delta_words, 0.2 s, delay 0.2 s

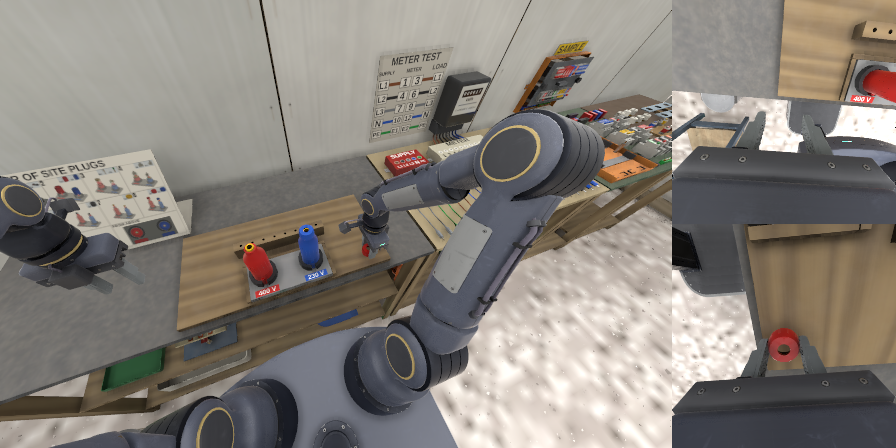R 106 616 385, 0 100 0, -35 0 94, 39. L -432 429 188, 0 100 0, 94 -1 35, 48. Base. Camera 678, 0 78 62, 100 0 0

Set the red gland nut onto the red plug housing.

R left 24 up 84 near 5 ccw 17 close 10 L right 0 B500500500
